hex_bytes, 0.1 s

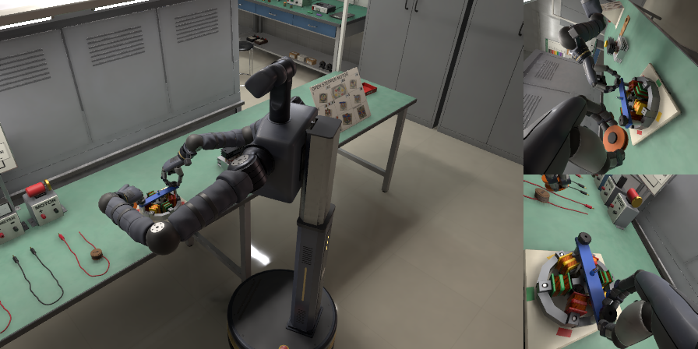R -371 1114 1457, 0 100 0, -100 0 -2, 20, tips 16 28 124, 24 62 125, 6 64 126, -10 43 56, -22 42 51. L -488 1055 1240, -34 83 45, -57 20 -80, 33, tips 15 -23 124, 23 -71 126, 6 -71 125, -10 -43 56, -22 -41 51. Base. Camera 1997, 0 59 81, 100 -1 0

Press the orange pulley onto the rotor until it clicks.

8018018068028007E9F1C7FF7BA81680D82A817804833819800800800800800800800800800800800800CF1800800800800800800800800800800800800800800800800800800
